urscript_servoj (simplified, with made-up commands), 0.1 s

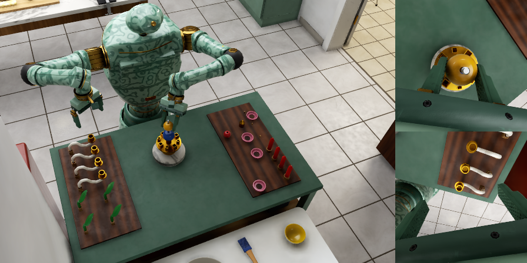R joints 143 62 -101 104 -121 141 -41, 443 -336 302, 0 -1 -100, 50 -86 1, 110. L joints 117 22 -91 104 -116 79 16, 526 -27 201, 34 -37 -87, -74 -67 0, 44. Torso joints 237. Base. Camera 1548 -370 1509, -57 27 -78, 38 92 4
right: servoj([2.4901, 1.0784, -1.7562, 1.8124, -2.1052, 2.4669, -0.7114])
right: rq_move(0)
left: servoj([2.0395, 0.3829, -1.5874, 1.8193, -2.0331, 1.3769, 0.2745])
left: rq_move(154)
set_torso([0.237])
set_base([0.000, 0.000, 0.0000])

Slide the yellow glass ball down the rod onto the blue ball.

left: servoj([2.0052, 0.3857, -1.6065, 1.8375, -2.0716, 1.3503, 0.3048])
left: rq_move(176)
set_base([0.000, 0.000, 0.0001])
